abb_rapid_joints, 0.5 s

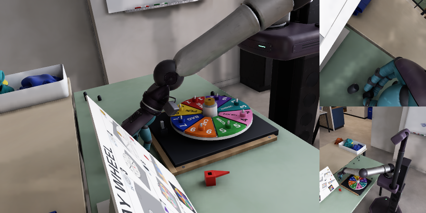R joints -57 82 -59 74 78 27 -9, 670 243 19, 0 0 -100, 100 -9 0, 8, tips 15 34 124, 24 57 126, 6 57 125, -10 40 66, -21 39 59. Torso joints 720. Base. Camera 758 813 448, -25 -86 -45, -93 34 -12
MoveAbsJ [-57.4,81.9,-59.2,74.1,78.5,26.6,-9.5], vmax, fine, tool0;
g_MoveTo 8.3;
Set_thumb [14.8,33.6,124.4];
Set_index [24.0,57.2,125.5];
Set_middle [6.5,56.6,125.4];
Set_ring [-9.9,40.3,65.7];
Set_little [-21.4,39.3,59.3];
Set_torso [719.9];
Set_base [0.0,0.0,0.0];

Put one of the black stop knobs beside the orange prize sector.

MoveAbsJ [-59.0,76.8,-59.7,78.1,77.2,27.9,-12.8], vmax, fine, tool0;
g_MoveTo 0.0;
Set_thumb [15.8,43.6,121.4];
Set_index [23.0,54.2,123.5];
Set_middle [6.3,51.8,122.6];
Set_ring [-9.8,40.2,60.4];
Set_little [-20.0,39.4,55.2];
Set_base [-0.1,-0.1,0.0];
